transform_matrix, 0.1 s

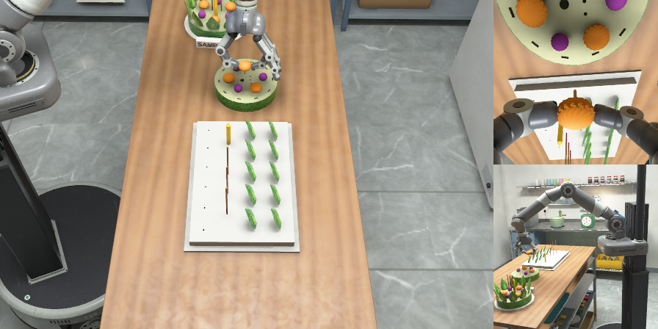R 673 -131 159, -14 -32 -94, 86 -50 4, 31, tips 0 -28 158, 30 95 176, 0 26 160, -30 95 176. Base. Camera 183 -1234 1293, 25 55 -80, 92 -40 1
matrix: 0.483 0.864 -0.140 0.673 0.806 -0.501 -0.316 -0.131 -0.343 0.040 -0.938 0.159; gripper: 0.031; thumb: 0.000 -0.028 0.158; index: 0.030 0.095 0.176; middle: 0.000 0.026 0.160; ring: -0.030 0.095 0.176
base: 0.000 0.000 0.000

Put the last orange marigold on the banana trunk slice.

matrix: 0.202 0.979 -0.024 0.695 0.918 -0.198 -0.343 -0.102 -0.340 0.047 -0.939 0.144; gripper: 0.016; thumb: 0.000 -0.024 0.156; middle: 0.000 0.017 0.157; ring: -0.030 0.096 0.176
